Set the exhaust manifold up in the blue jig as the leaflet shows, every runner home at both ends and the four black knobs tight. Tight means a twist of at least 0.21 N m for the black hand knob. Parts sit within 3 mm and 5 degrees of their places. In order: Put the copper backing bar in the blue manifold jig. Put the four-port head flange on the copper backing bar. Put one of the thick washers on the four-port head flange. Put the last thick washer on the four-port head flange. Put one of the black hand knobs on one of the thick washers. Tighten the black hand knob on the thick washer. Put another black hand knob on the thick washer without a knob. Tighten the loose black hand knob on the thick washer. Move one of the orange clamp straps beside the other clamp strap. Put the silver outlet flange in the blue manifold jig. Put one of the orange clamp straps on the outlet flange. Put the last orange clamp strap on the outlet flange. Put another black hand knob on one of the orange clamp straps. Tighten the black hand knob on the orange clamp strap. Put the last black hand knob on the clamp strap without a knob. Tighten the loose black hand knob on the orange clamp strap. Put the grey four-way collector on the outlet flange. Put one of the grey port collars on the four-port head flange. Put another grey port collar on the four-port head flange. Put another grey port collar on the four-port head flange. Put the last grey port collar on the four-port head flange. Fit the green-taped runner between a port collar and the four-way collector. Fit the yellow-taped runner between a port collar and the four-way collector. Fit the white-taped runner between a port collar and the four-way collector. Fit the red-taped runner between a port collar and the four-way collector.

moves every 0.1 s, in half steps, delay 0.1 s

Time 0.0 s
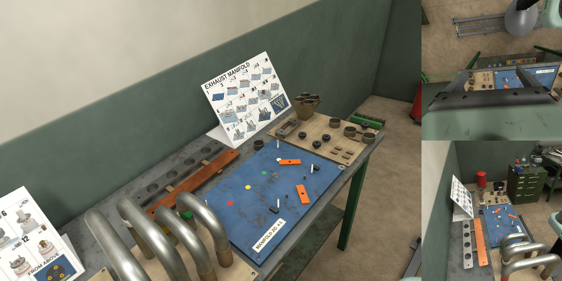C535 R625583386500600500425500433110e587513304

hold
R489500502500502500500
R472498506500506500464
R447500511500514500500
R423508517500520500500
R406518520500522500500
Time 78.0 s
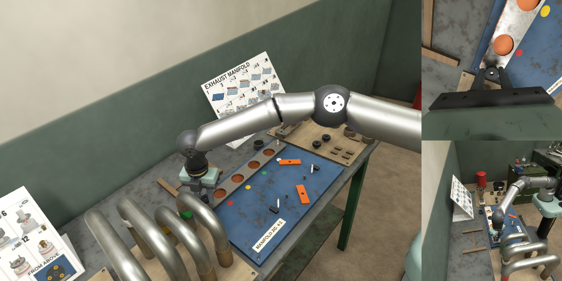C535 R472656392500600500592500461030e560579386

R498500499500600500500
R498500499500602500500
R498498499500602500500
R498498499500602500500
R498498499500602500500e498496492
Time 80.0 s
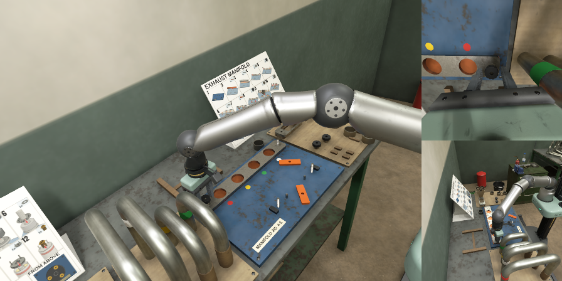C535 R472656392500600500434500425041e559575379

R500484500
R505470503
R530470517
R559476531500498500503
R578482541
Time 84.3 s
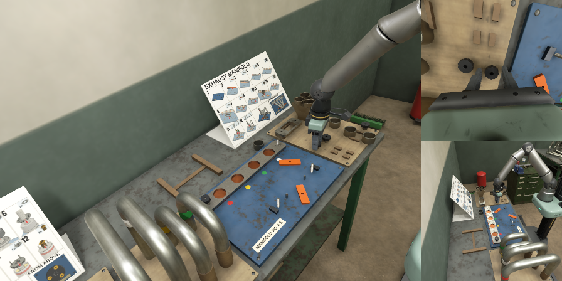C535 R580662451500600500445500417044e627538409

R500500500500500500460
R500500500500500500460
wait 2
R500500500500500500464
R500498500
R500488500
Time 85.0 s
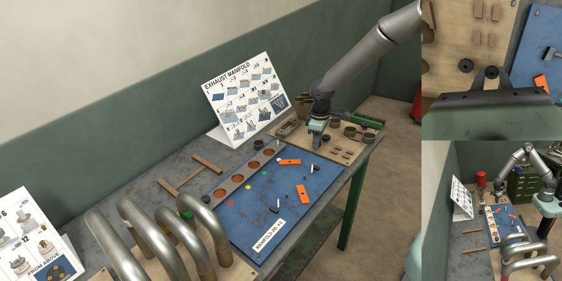C535 R580662451500600500445500417030e627538409

R500476500
R500472500
R500474500
R500484500
hold
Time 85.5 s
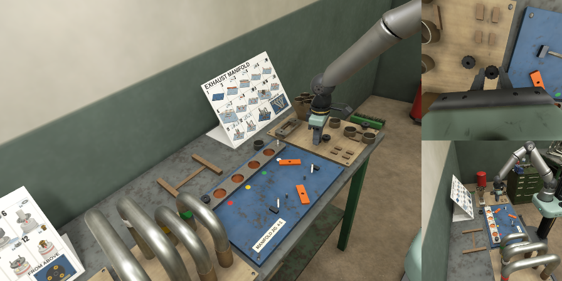C535 R580656451500600500445500417030e628536406

hold
R494494501500488500500
R489488502500474500500
R481484504501458498500
R471480505501442498500
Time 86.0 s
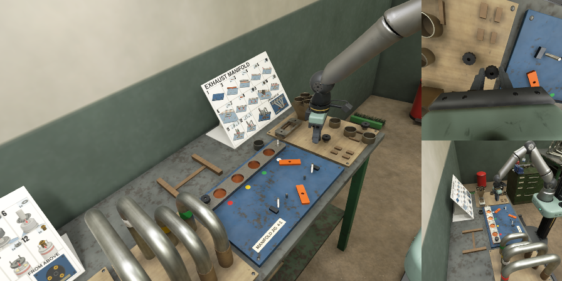C535 R579655451500600500453500412030e629535406

R464478508500434500500
R463478509500430500500
R460480507500428500500e506520523
R458482506500428500500
R460484507500428500500
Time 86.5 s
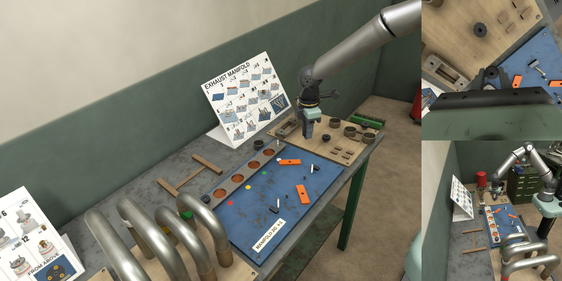C535 R569649453500600500514500401030e630539410

R460486507500428500500
R457488508500428500500
R456490509500428500500
R457494508500428500500
R455496507500428500500
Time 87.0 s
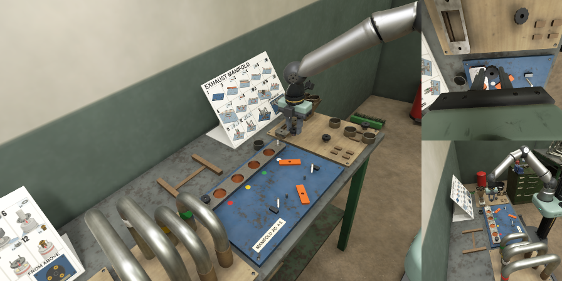C535 R557645455501600500574500433030e628546416

R455502507500428500500
R459508509499432502500e485542526
R467512507499442502500e488538523
R476514504502456501500e490528515
R486516500502476501500e492518509
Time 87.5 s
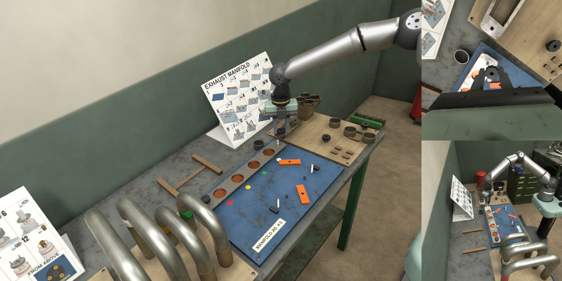C535 R546646457500600499600499492030e623556423

R496518502500492500500
hold
hold
R501500498
hold
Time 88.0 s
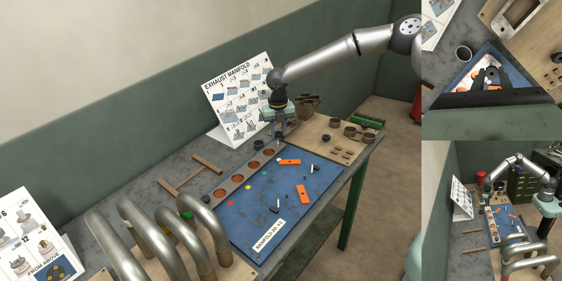C535 R544649458500600500600500503030e622559424

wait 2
R499502502
R498504503
R497510501500498500500
R498514499
R500518500
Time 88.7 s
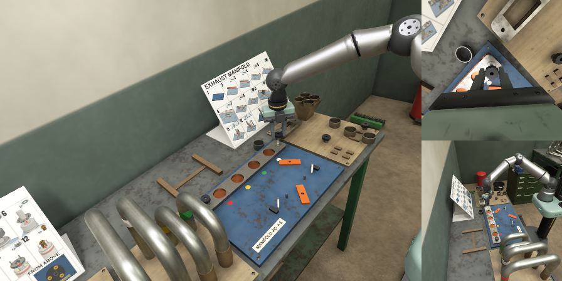C535 R544651458500600500600500503030e622560424

R502520501
R500518500
R501512498
R503506499
R503502499
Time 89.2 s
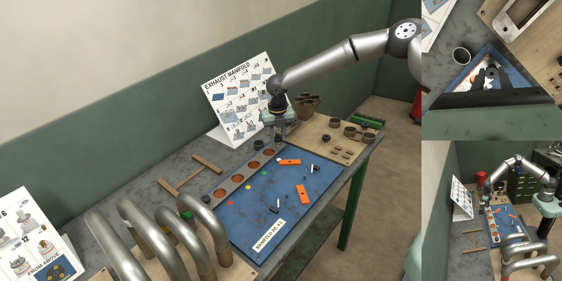C535 R544655458500600500600500504030e621562425

hold
hold
R503502499500546500500
R503502499500592500500
R502502501500606500500
R502502501500608500500e482482484
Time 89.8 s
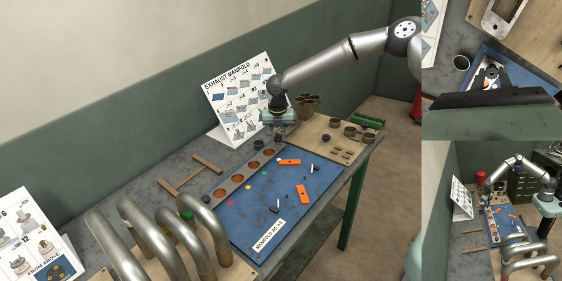C535 R544655458500600500595500470030e619559423

R500502500500608500500
R500502500500608500500
R499502502500608500500
R501502503498606499500
R501502503500608500500e478488483
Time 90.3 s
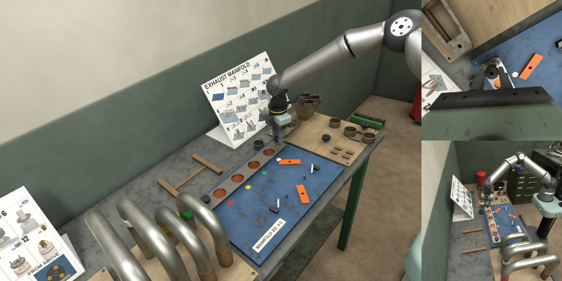C535 R544655458500600500524500403030e613554418

R501502503500608500500
R501502503500606500500
R501502503500606500500
R500502504500608500500
R501502506500608500500
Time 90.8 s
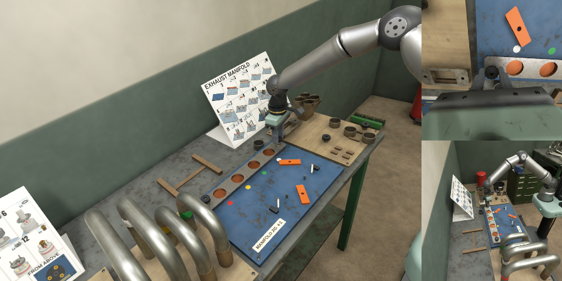C535 R544655457500600500429500429030e607550412

R501502506500606500500
R502502504500606500500e479496484
R502502504500608500500
R502502504500608500500
R504502505500606500500
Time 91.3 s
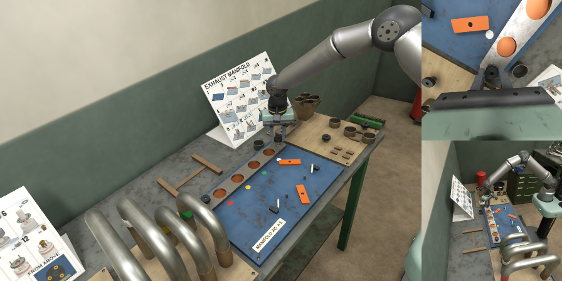C535 R544655457500600500403500524030e600548406

R504502505500606500500
R505502503500608500500
R505502503501608498500
R505502503501606498500e477500480
R505502503501600498500
